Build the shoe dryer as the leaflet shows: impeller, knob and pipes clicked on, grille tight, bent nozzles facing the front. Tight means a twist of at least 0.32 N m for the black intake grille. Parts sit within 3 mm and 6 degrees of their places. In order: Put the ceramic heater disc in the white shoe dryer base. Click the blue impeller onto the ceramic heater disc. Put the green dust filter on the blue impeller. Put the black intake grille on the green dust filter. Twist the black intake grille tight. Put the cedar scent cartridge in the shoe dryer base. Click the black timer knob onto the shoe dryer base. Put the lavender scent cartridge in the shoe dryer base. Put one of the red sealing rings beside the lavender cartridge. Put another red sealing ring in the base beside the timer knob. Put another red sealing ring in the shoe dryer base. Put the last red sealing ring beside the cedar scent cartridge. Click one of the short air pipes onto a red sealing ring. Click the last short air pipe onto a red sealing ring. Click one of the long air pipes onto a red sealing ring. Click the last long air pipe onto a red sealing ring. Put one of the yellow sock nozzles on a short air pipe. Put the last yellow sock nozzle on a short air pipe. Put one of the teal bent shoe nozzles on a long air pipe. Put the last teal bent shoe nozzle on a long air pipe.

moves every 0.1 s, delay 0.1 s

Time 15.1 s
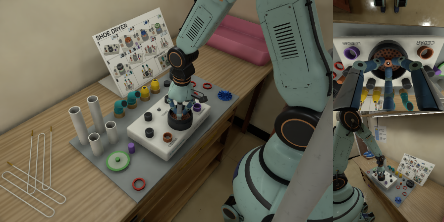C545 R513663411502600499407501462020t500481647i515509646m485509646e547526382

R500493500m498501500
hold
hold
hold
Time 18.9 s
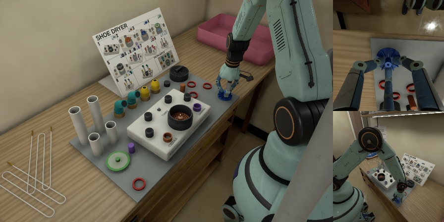C545 R568681465500600499408500461019t500483647i516509646m484509647e570544419

Rt500505500i496498500m505498500
Rt500505500i496498500m505498500
Rt500500499i496497500m500499500
Rt500505498i495497498m505496497
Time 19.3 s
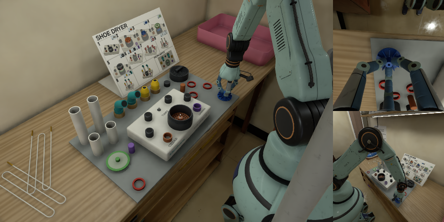C545 R568681465500600499408500461013t500487648i513508647m487508648e570544419

Rt500509495i491494494m510493493
hold
hold
Rm509495495
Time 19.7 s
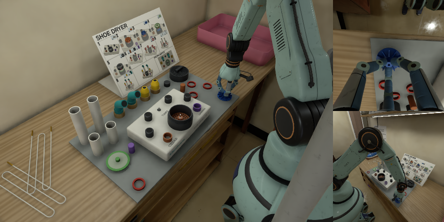C545 R568681465500600499408500461010t500488646i512507646m488507646e570544419

Ri491495495
hold
hold
R499493499
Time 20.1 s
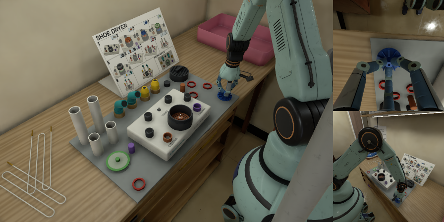C545 R568681465500600499408500461010t500488646i513507646m489507646e570544419

R497485497
R488477488
R478473478
R470473471
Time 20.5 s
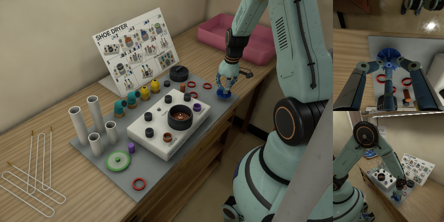C545 R565674461500600499408500461010t500488646i513507646m489507646e569540415

R466475467
R464476466t500509496i489494494m510493495
R464478465t500510495i487493493m512492493
R464479465t500511495
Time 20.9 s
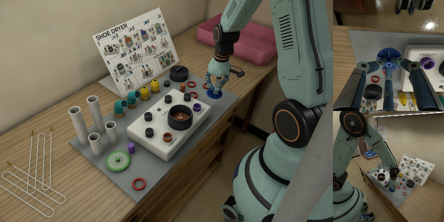C545 R550663447500600500408500461010t500488646i512507646m489507646e563530400

R463480465m513492493
R462481464
R463482464
R462484464
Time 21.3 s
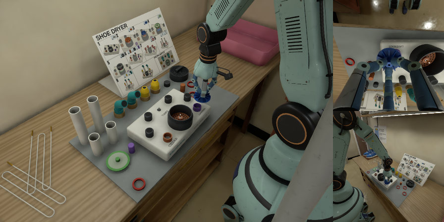C545 R534654431501600500408500461010t500489646i512507646m489507646e560523386

R462487463
R463494465
R467501469
R477507479
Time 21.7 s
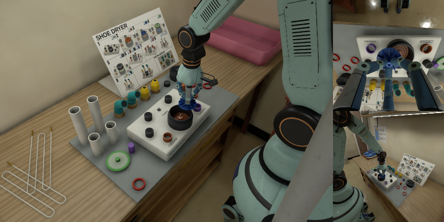C545 R518650416501600500408501461010t500489646i512507646m489507646e557520376

R489511490
R496509497t500509496i489493494m511493494
R499505499t500507496i491495495m509495495
hold
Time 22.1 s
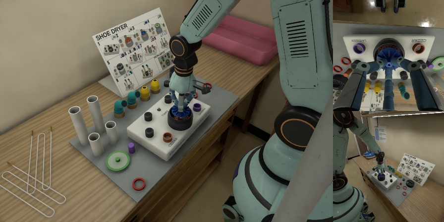C545 R513653411500600499408500461010t500488647i512507646m489507646e553522377

hold
hold
R500502501501500500500
R499504501502500500500
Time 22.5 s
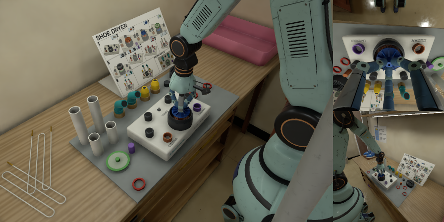C545 R513654411500600500408500461010t500488646i513507646m489507646e553522377

R499508501
R500512500
R501516500
R500516500
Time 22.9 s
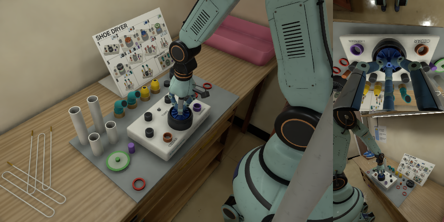C545 R513658412500600501408501461010t500488646i513507646m489507646e551523378

R500512500
R500507500
hold
Rt500508496i489494494m509493495
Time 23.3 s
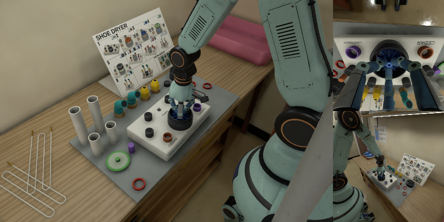C545 R513662412500600501408500461010t500488646i513507646m489507646e548525381

Rt500509496i487493493m510492494
Rt500510495i486493492m512492493
hold
R500500500
R500498500i487493493
hold
Rt500509496i488493494m511493494
Rt500510495i486493493m512492493
hold
Rt500508496i490494494m509494495
Rt500503499i497498498m503498498
Rt500499500i501501500m499501500
Rt500497500i503502500m497502500
Rt500495500i504502500m496502500
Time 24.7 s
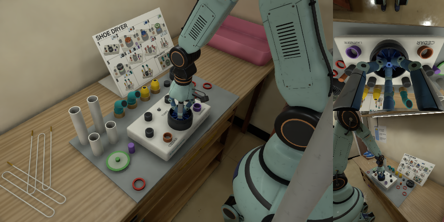C545 R513662412500600501408500461012t500487647i514508646m488507646e548525381

Rt500493500i505503500m495502500
Rt500495500i502502500
Ri501501500m498501500
hold
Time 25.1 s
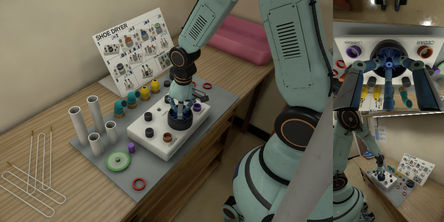C545 R513662412500600501408500461023t500481647i518510646m483509646e548525381

hold
R500493500
R498486499
R489482493500501500500
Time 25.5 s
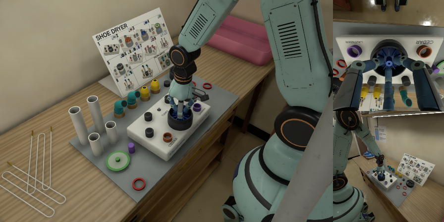C545 R513660412500600501408500461024t500480646i518510646m483510646e549525380

R479483486500502500500
R468489478500502500500
R461498473499503500500
R457505472499503500500
